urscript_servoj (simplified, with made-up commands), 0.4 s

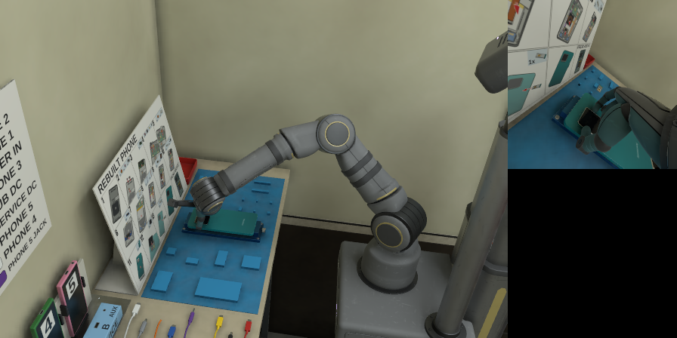R joints 28 41 51 92 107 -82 -43, 543 -40 35, 19 -4 -98, -1 -100 4, 19, tips 14 17 91, 14 60 92, 5 38 53. Torso joints 417. Base. Camera 265 979 928, 12 -81 -57, -99 -16 3
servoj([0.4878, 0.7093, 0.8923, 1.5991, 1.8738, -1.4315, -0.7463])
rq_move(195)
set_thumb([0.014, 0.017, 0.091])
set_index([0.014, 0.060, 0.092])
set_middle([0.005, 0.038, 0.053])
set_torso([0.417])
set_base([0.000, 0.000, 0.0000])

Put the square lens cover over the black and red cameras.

servoj([0.4855, 0.7125, 0.8907, 1.5981, 1.8729, -1.4320, -0.7454])
rq_move(201)
set_thumb([0.014, 0.017, 0.092])
set_index([0.014, 0.059, 0.092])
set_middle([0.005, 0.037, 0.053])
set_base([0.000, 0.000, -0.0001])
